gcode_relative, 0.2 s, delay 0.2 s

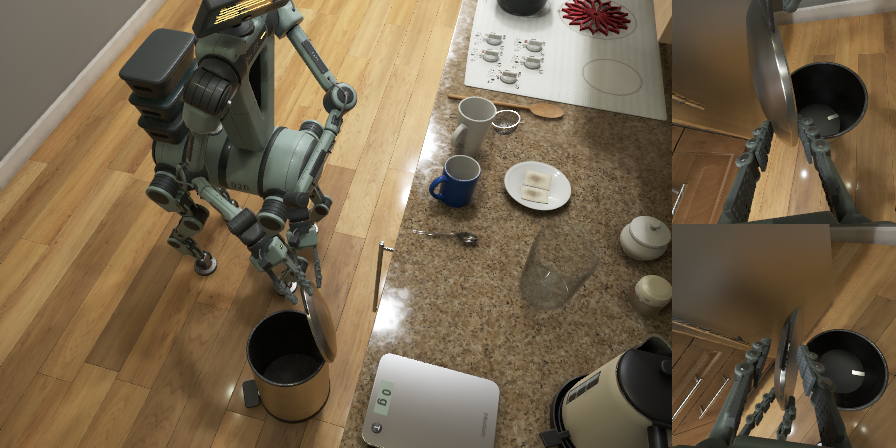R 380 -475 616, 66 -25 -71, -73 -42 -54, 40. L 372 -376 509, 32 -58 -75, -92 -38 -11, 35. Camera 680 -1147 1881, -17 58 -80, 96 28 0

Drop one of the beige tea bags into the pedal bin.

T1 G91 G1 X-8.1 Y3.0 Z10.2 A0.0 B0.0 C0.0 S41.8
T2 G91 G1 X0.0 Y0.0 Z0.0 A0.0 B0.0 C0.0 S20.4
